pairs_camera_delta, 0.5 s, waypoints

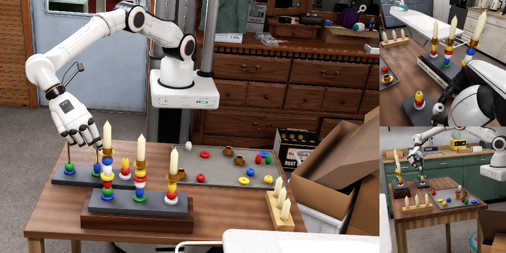R -307 53 1449, 30 72 63, 51 43 -74, 12, tips 22 42 176, 22 87 178, 10 64 89, -14 60 80, -31 60 72. Camera 874, 8 -89 -45

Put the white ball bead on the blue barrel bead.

position x=-5 y=+52 z=+26 rotation rx=+0.1 ry=+0.0 rz=-0.1 grip=-12 thumb thumb_x=+1 thumb_y=+10 thumb_z=-2 index index_x=+1 index_y=-10 index_z=-3 middle middle_x=+0 middle_y=+0 middle_z=+0 ring ring_x=-1 ring_y=+0 ring_z=+1 little little_x=+1 little_y=+0 little_z=+0
